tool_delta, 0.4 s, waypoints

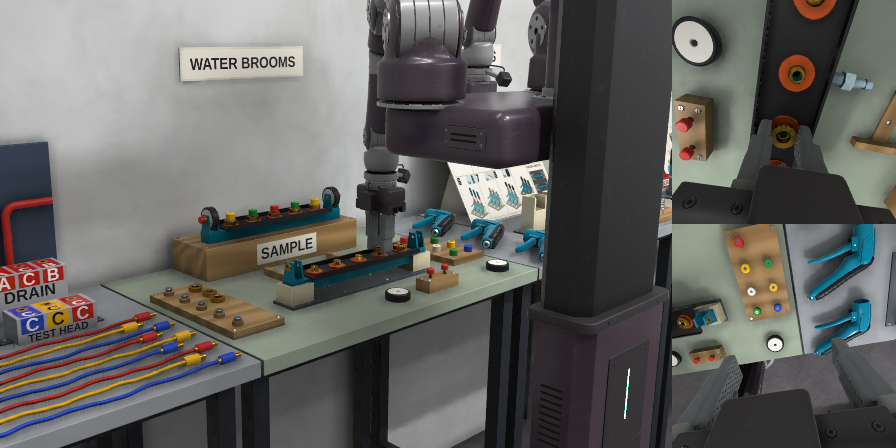R 309 223 1815, 0 100 0, 73 0 68, 94. L 92 422 1621, 0 100 1, -69 0 72, 26. Base. Camera 1298, 0 23 97, 100 0 0

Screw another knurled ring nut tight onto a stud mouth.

R500500500 L500500503499500577475 B500500500
